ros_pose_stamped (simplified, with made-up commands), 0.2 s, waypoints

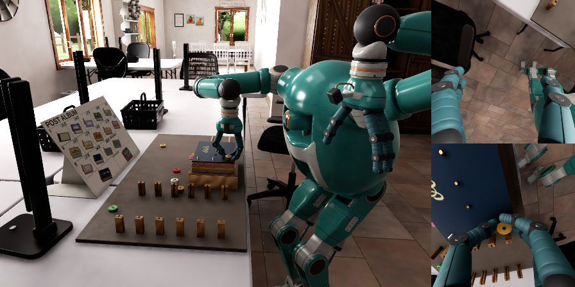R 397 -31 867, -1 0 -100, -80 60 1, 9, tips 0 -16 143, 12 2 142, -12 18 148. L 319 423 1053, 0 0 -100, 0 -100 0, 126, tips 0 75 145, 12 -74 147, -12 -74 147. Base. Camera 776 847 1275, -33 -88 -35, -94 35 1
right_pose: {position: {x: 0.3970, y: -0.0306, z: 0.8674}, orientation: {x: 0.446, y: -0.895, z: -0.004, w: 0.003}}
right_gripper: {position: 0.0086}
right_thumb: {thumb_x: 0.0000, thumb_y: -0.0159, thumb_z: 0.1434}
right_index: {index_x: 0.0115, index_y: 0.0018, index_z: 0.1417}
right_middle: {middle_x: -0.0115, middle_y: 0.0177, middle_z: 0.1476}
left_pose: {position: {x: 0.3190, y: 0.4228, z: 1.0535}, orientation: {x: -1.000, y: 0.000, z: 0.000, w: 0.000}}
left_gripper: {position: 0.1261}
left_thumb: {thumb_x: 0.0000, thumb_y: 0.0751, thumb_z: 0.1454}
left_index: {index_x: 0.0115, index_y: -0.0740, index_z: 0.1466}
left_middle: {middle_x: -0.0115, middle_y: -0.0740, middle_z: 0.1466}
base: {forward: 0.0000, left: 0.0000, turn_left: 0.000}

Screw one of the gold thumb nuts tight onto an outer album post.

right_pose: {position: {x: 0.3972, y: -0.0296, z: 0.8674}, orientation: {x: 0.458, y: -0.889, z: -0.004, w: 0.003}}
right_gripper: {position: 0.0008}
right_thumb: {thumb_x: 0.0000, thumb_y: 0.0121, thumb_z: 0.1276}
right_index: {index_x: 0.0115, index_y: -0.0012, index_z: 0.1397}
right_middle: {middle_x: -0.0115, middle_y: -0.0184, middle_z: 0.1292}
left_pose: {position: {x: 0.3189, y: 0.4234, z: 1.0525}, orientation: {x: -1.000, y: 0.000, z: 0.000, w: 0.000}}
base: {forward: -0.0001, left: -0.0001, turn_left: 0.000}
